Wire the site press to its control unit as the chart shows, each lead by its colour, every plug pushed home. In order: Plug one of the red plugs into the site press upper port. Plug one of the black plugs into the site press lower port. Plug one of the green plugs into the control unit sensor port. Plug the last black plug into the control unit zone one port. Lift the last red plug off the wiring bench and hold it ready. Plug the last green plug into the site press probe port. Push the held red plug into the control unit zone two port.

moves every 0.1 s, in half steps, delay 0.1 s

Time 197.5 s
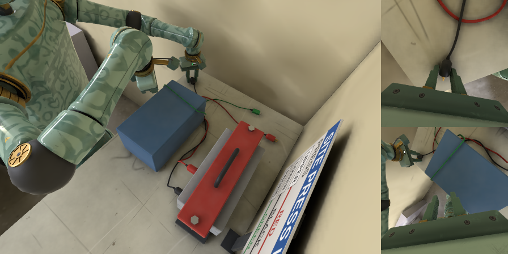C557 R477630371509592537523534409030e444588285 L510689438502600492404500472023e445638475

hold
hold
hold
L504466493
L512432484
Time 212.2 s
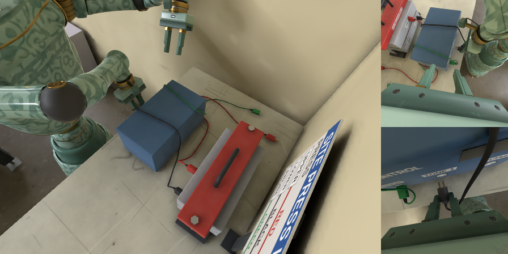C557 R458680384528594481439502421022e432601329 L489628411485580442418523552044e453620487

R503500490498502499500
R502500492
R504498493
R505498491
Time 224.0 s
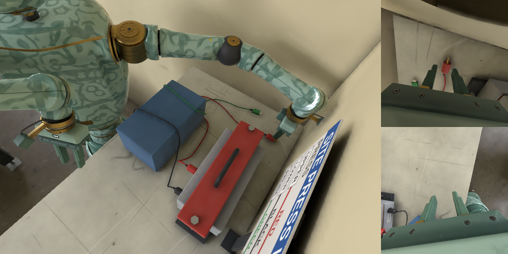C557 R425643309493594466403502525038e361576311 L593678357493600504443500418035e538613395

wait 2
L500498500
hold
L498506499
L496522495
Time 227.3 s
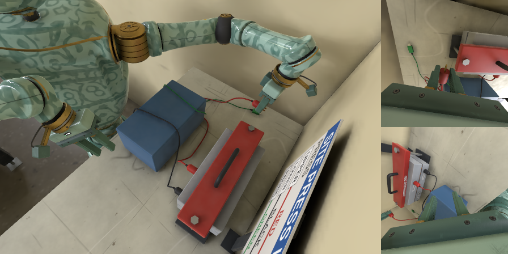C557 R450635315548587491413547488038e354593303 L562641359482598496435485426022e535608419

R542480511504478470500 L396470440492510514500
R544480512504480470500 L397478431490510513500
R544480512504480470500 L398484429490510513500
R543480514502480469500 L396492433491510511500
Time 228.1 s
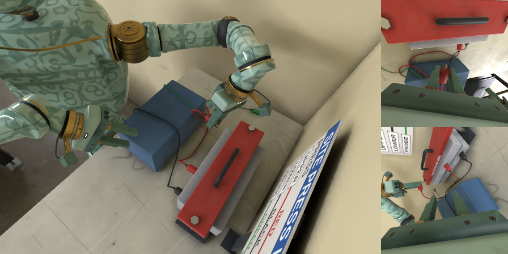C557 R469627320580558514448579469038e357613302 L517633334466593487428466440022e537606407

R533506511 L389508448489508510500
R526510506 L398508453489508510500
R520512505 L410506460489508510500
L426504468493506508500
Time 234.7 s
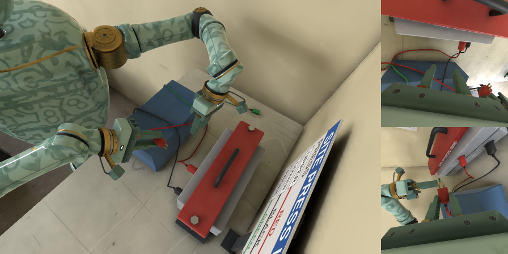C557 R484634324578552536463584460022e375621282 L514645341476594477442467426041e514606422

L595546583510490483496e476496544
L599544580510488483500e479496534
L599542580509488482500e484500527
L600542578509488482500
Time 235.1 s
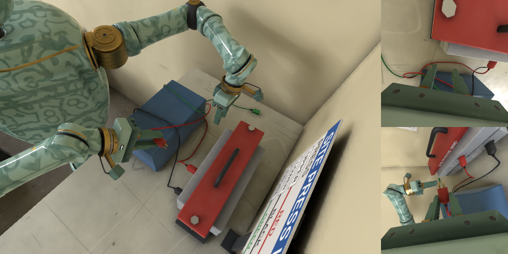C557 R484634324578552536463584460022e375621282 L534655358488598482445478420037e509604432

L601542577509488482497
L600544578509488482500
L601542577509488482500
L599540576506488483500e501512498
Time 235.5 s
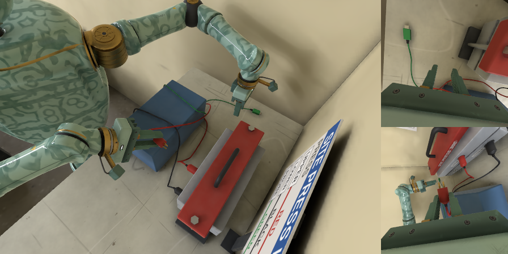C557 R484634324578552535463584460022e374621282 L555664375501599487450489414034e507604435

L595540571506490483500
L583536564505490484500
L568534550505492487497
L545536534503496490500
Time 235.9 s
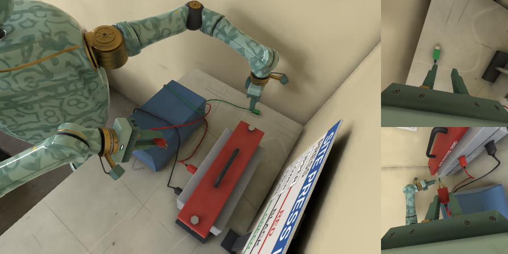C557 R484634324578552535463584460022e375621282 L574673389512599492456498410034e508606433

L525532517501498494500
L511516504
hold
L499498497
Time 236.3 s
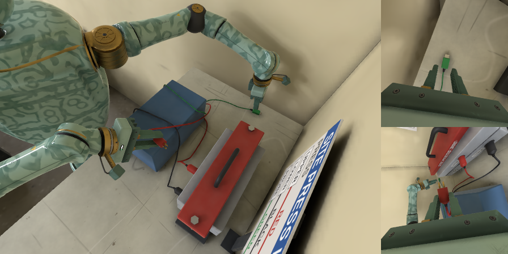C557 R484634324578552535463584460022e375621282 L579678393515599493457500410031e510607431

hold
hold
L499516497
L500534496501500503500
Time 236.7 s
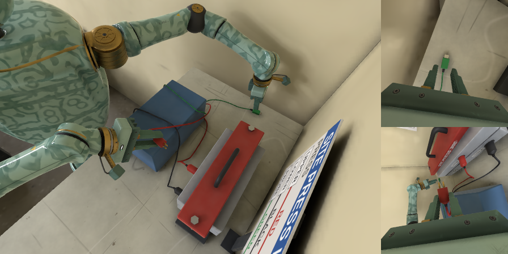C557 R484634324578552536463584460022e375621282 L579678392515599493457500410031e510607431

L502542497501498505500
L502540497
L499534497
L498524499
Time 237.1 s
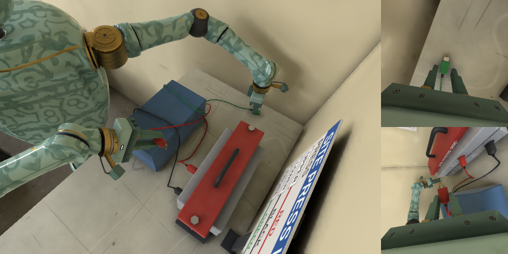C557 R484634324578552536463584460022e375621282 L580687391513599494458500409031e512609427

L499512502
hold
hold
L499500502500500500469
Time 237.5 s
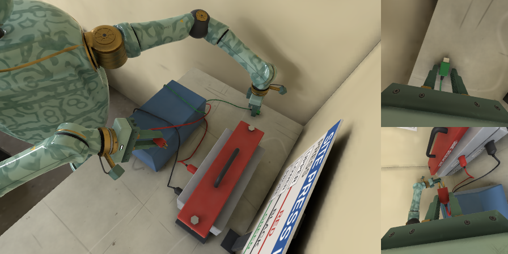C557 R484634324578552536463584460022e375621282 L580689391513599493458500409031e512609426

hold
hold
hold
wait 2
L495466497
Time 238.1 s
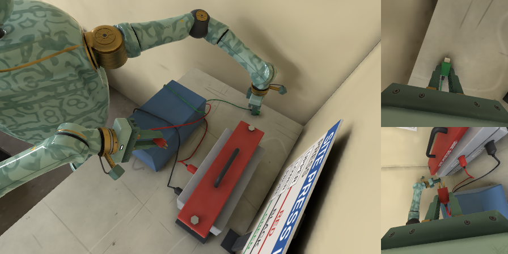C557 R484634324578552536463584460022e375621282 L580689391513599493458499409019e512609426

L486434489
L457420470e476492539
L428424450e477492538
L410430437500502500500
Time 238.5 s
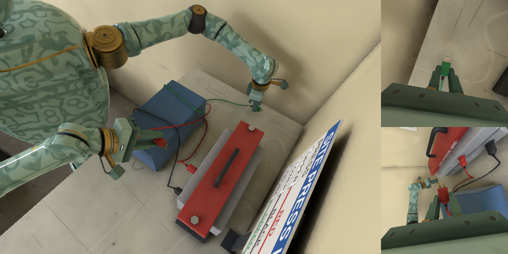C557 R484634324578552536463584460022e375621282 L574677387514599493458500409019e508607433

L405438434500504500500
L403440433500508500500
L401440432499510502500
L401440432499510502500
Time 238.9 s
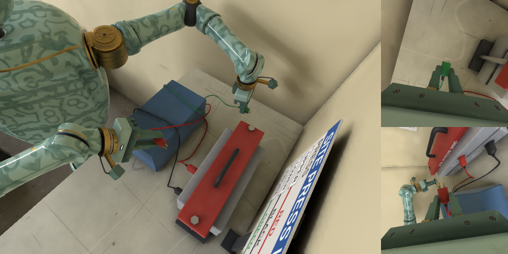C557 R484634324578552536463584460022e375621282 L554664374515599493454501411019e505603437

L400444429499510502500e509498489
L404450424498510499500e519502472
L408458420498510499500e528506456
L421474418500510500500
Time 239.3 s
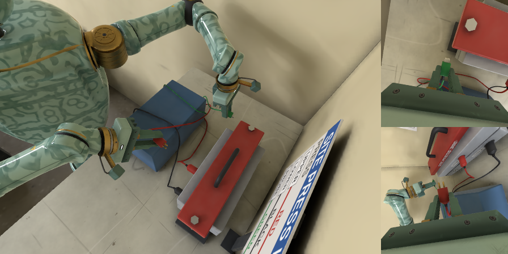C557 R484634324578552536463584460022e375621282 L535653359515598492448501414019e509603432

L438486421499508502500
L453494435499506502500
L464496451
L480498472498502499500
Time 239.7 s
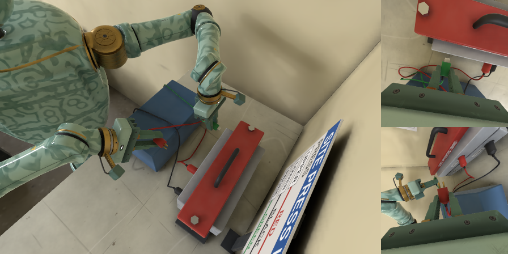C557 R484634324578552535463584460022e375621282 L524650346515599491444501417019e514605422

L492500490498502499500
hold
L499498502
hold
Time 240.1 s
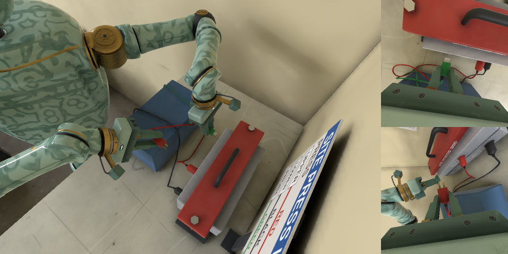C557 R484634324578552536463584460022e375621282 L521650342515598490443500418019e515606419

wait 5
L499500502
hold
hold
L499498502
hold
L496508495
L488524486500498500500
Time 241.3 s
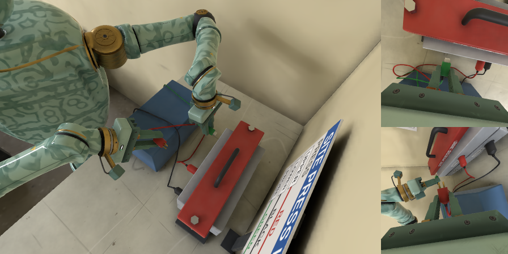C557 R484634324578552536463584460022e375621282 L521650342515598490443500418019e515606419

L486542485
L490558489
L495566497498500499500
L497568501
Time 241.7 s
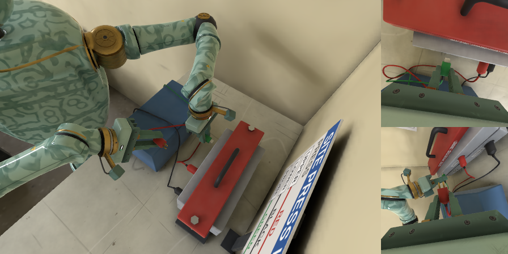C557 R484634324578552536463584460022e375621282 L519660340515598491444501417019e516608417

L499566502
L499564502
L497556501
L497546501
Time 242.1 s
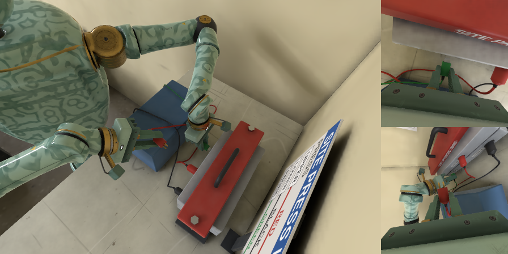C557 R484634324578552535463584460022e375621282 L519674340515598490444501417019e516609416

L499530502
hold
hold
hold
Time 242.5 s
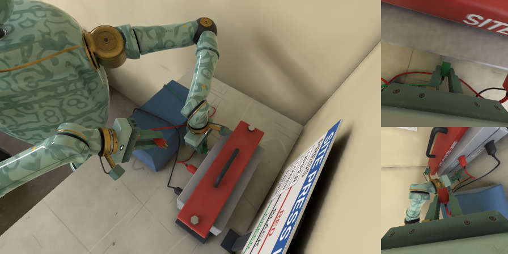C557 R484634324578552536463584460022e375621282 L519679340515598490444500417019e517610415

hold
hold
hold
L498500499
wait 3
L502498504
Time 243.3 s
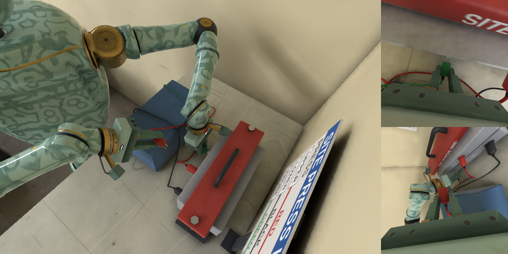C557 R484634324578552536463584460022e375621282 L519679340515598490444500417019e517610415

L505498503499500502500
L507498500
L509498496
L509498493
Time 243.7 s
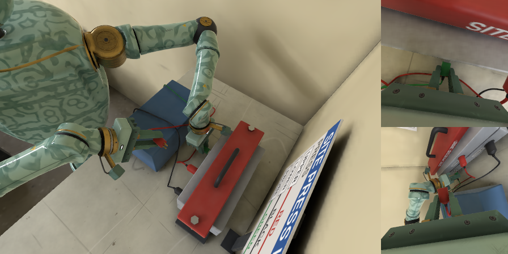C557 R484634324578552536463584460022e375621282 L520679340515598490444500417019e517610416

L508498495
hold
L503500499
hold
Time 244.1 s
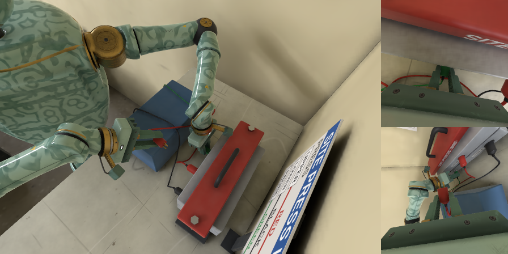C557 R484634324578552536463584460022e375621282 L521679339514598490444499417019e517610415

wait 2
L504500498499500497500
L508500495
R500500500 L511500493
L514500492
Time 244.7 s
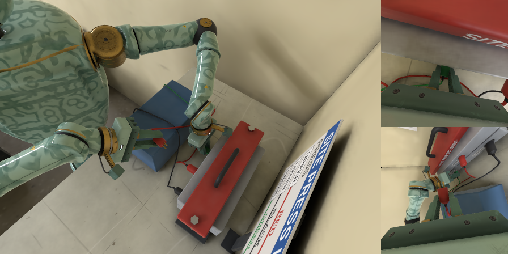C557 R484634324578552535463584460022e375621282 L521679339515598490444500417019e517610415

L516500489
L519500488
L523500486
L526500483
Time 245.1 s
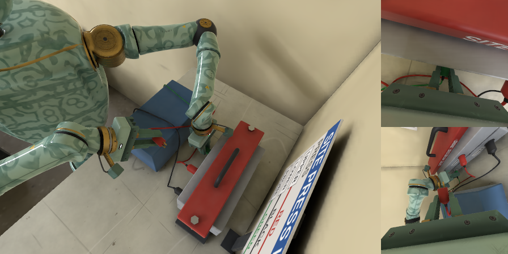C557 R484634324578551535463584460022e375621282 L521679339514599491444500417019e517611414

hold
hold
L522500487
L515500490
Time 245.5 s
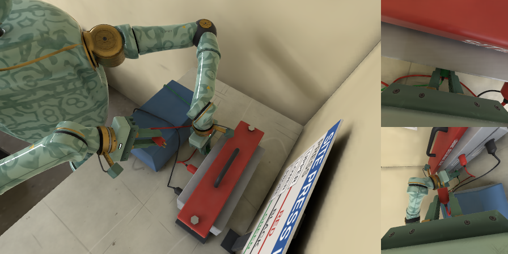C557 R483634324578551535463584460022e375621282 L522679339513599491444500417019e517611413

L511500493
L508500495
L505498496
L504498498
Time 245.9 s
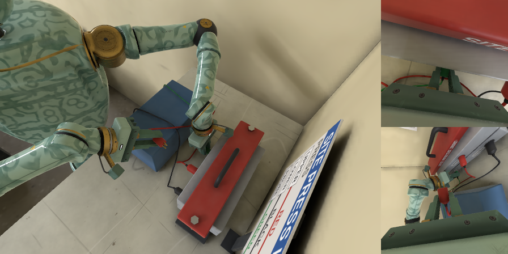C557 R484634324578552535463584460022e375621282 L522679339514599490444500417019e517611414

hold
L502498497
hold
hold
L504498498
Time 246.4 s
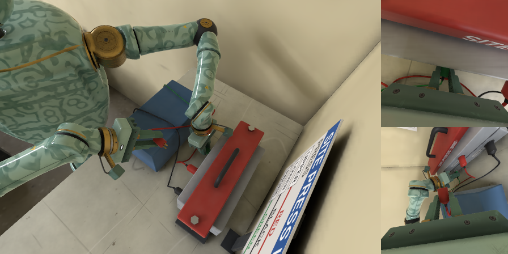C557 R484634324578552535463584460022e375621282 L522679339515598490444500417019e517611415

L508498495
L510498494
L512498491
L516498489
L520498486
